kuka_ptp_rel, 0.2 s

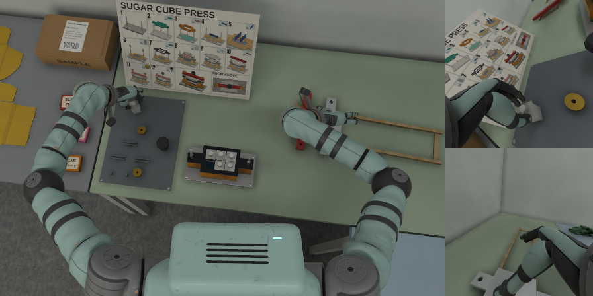R joints 59 44 -64 92 125 161 -87, 556 -305 119, 56 -30 -77, -27 -95 17, 81, tips 12 -17 100, 17 93 103, 3 96 102. L joints 51 59 -51 67 114 -55 -28, 583 329 53, 0 0 -100, -70 72 0, 24, tips 12 -21 105, 20 -58 106, 5 -58 105. Torso joints 263. Base. Camera 83 21 1234, 29 1 -96, 4 -100 0

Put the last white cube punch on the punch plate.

L: PTP_REL {A1 0.00, A2 -0.20, A3 0.21, A4 -0.43, A5 0.49, A6 -0.31, A7 -0.49}
